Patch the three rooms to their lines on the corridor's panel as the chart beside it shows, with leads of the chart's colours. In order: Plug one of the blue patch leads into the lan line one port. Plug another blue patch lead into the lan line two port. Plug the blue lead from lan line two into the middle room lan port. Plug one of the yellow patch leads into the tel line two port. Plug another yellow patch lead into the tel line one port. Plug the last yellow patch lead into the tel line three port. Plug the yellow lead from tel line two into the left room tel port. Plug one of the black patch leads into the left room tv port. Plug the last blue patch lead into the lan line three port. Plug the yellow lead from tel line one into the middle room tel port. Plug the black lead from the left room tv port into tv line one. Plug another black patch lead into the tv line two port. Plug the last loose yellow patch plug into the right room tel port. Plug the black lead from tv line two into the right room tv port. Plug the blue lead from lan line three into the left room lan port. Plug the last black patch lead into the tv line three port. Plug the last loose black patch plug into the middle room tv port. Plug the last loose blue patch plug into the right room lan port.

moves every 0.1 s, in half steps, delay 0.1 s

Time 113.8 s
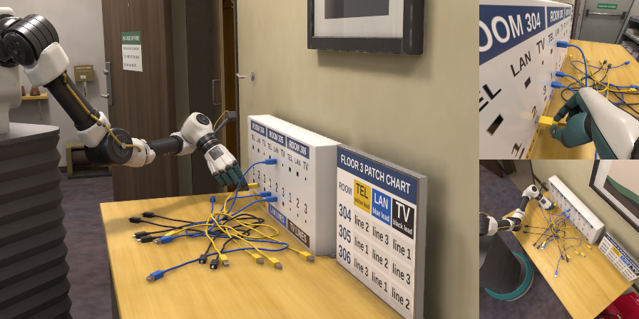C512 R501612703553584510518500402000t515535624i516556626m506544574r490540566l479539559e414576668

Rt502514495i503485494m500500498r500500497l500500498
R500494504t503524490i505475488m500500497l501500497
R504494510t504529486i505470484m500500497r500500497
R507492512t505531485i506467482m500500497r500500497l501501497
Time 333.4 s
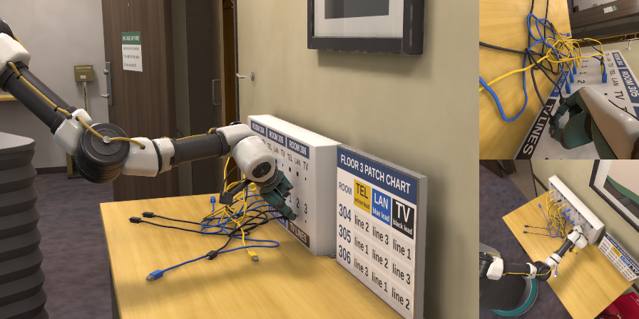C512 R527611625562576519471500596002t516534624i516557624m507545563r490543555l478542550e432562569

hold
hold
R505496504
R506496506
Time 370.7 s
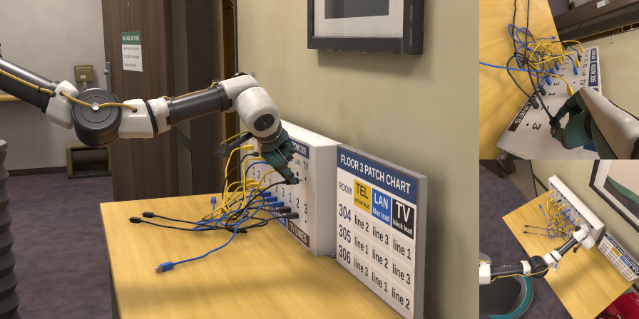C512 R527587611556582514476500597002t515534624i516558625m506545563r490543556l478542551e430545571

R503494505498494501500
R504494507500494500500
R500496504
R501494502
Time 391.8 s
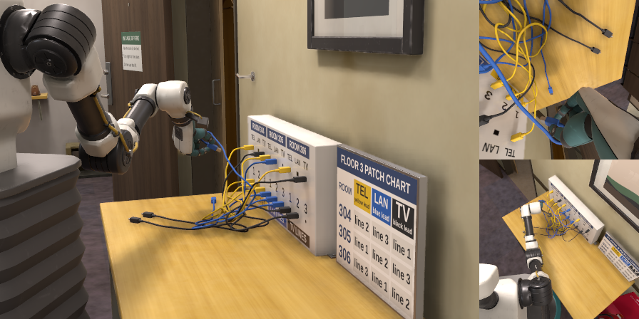C512 R476582698557527578452588504001t517536624i516558625m506545563r490543556l478542551e429565592

R495496496
hold
hold
hold
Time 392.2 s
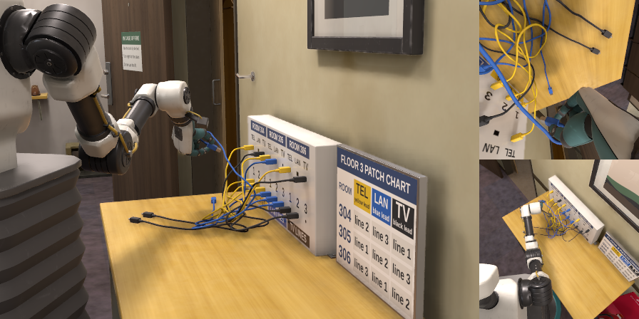C512 R476582697557527578452588504001t517536624i516558625m506545563r490543556l478542551e429565592

R499498498499500494500
R499498498497498488500
R500500500496498482500
R502500499495496477500
R507502500495496473500
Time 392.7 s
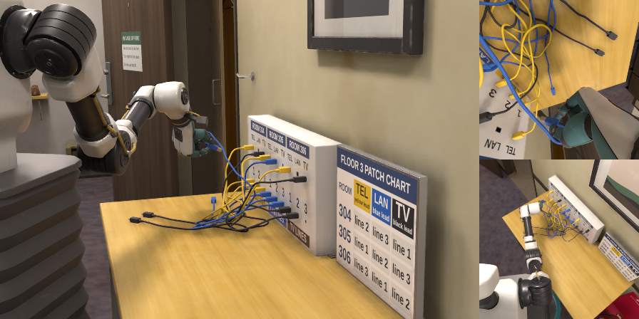C512 R477582697558525578459591502001t517536624i516558625m506545563r490543556l478542551e428565592

R514506500494494468500
R523506502495492465500
R529508505497492464500
R545512508498492466500
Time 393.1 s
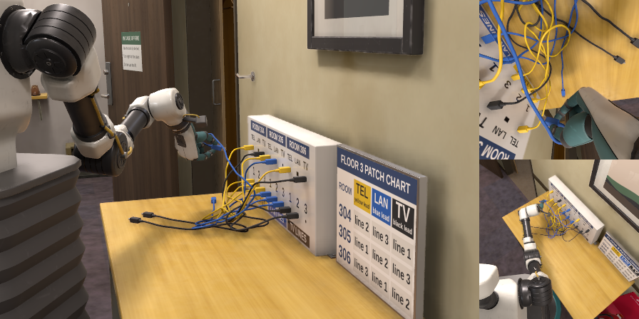C512 R480583698559515579479598497001t517536624i516558625m506545563r490543556l478542551e426566592

R557514512497492469500
R562512513500492477500
R561512514500496486500
R550510512
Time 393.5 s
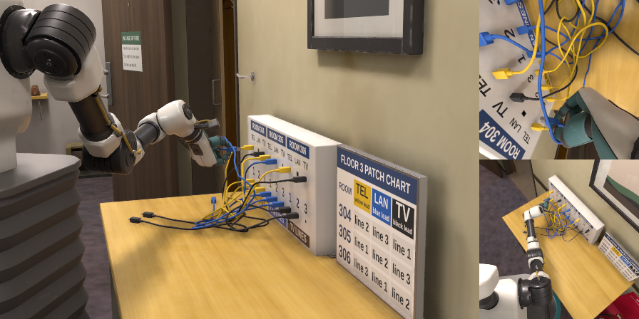C512 R491586701556504583500600495001t517536624i516558625m506545563r490543556l478542551e432565592

R536504508t500519493i503481492
R518500503t500517494i503483493
hold
hold
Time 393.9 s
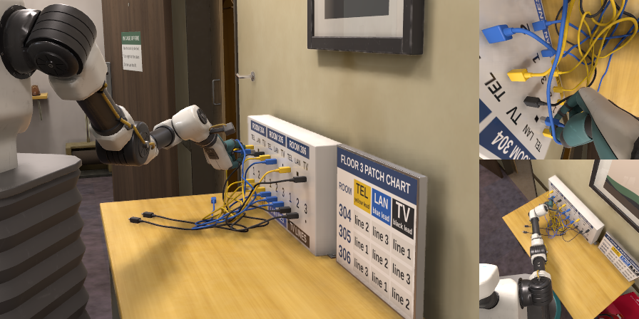C512 R499588703556502583503600496000t517536624i517558625m506545563r490543556l478542551e438561595

hold
hold
R507496493504486502500
R515496491506474506500
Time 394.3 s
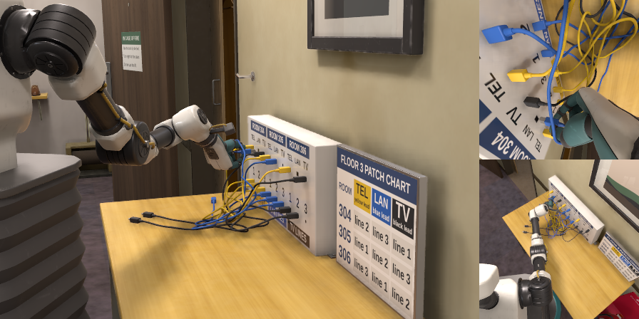C512 R499588703556502583503600496001t517536624i518558625m506545563r490543556l478542551e438561595

R514496492506478506500t500519493i501481492
R508494497t501523491i502478490
R503496501t501526489i504474488
R504496502t500519493i503481493
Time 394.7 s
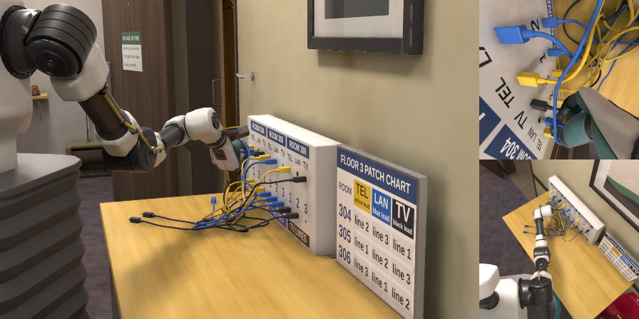C512 R502588702545501589499600499000t517536624i516558625m506545563r490543556l478542551e442564591

R506494501t500517494i502483494
R510492501499500503500
R510492501499500506500t501518494i504482493
R511492503499500506500t502520493i504480492
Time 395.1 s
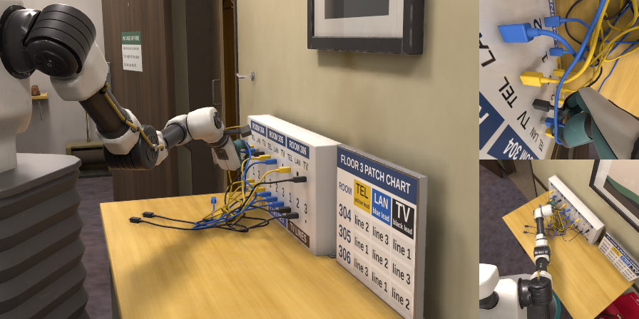C512 R503588703545501589499600499000t516536624i516558625m506545563r490543556l478542551e443563592

R511490503498500504500t502522491i503477490
Rt502523491i501476489
R508490502500500500500t502524490i500474488
Rt502525489i500473487
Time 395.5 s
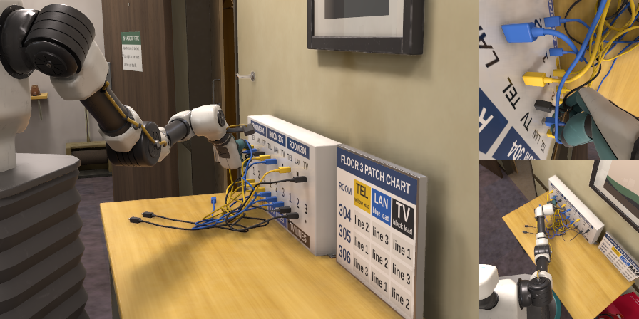C512 R503588703545504589495600498000t516537624i520559626m506545563r490543556l478542551e444562593

R506492501t503524490i502474488
Rt504523490
Rt504523491i503475489
R503494501t504520492i503478491m500500501r500500501l500500501
R500494500t503508497i501489496m500499505r500500503
